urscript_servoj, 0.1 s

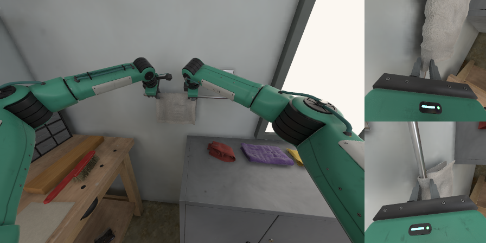R joints 107 0 -85 55 -114 76 143, 812 73 1200, 70 4 -71, -71 -6 -70, 22. L joints 116 40 -100 81 76 -68 -42, 795 272 1203, 71 3 -71, -71 -4 -71, 22. Torso joints 580. Base. Head 10 28. Camera 146 18 1399, 87 15 -47, 17 -98 0
servoj([1.8708, -0.0003, -1.4846, 0.9684, -1.9947, 1.3331, 2.5042]) # right
rq_move(205) # right
servoj([2.0320, 0.6911, -1.7387, 1.4180, 1.3349, -1.1899, -0.7308]) # left
rq_move(205) # left
set_torso([0.580])
set_base([0.000, 0.000, 0.0000])
set_head([0.1742, 0.4892])

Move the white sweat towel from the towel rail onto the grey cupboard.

servoj([1.8711, 0.0019, -1.4863, 0.9740, -2.0014, 1.3277, 2.5103]) # right
rq_move(210) # right
servoj([2.0321, 0.6915, -1.7389, 1.4198, 1.3344, -1.1912, -0.7302]) # left
rq_move(211) # left
set_base([0.000, 0.000, 0.0004])
